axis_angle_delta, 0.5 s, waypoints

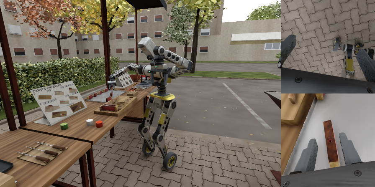R 282 -537 86, 50 64 -58, 78 -62 0, 40. L 464 418 323, 0 0 -100, 0 -100 0, 110. Base. Camera 1239 1118 518, -64 -73 -26, -75 66 -1

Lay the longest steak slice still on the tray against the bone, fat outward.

right position: 1.0 1.3 0.5; rotation: -0.78 0.62 0.00 37.1
left position: 0.0 0.0 0.0
base: 0.0 0.0 0.0
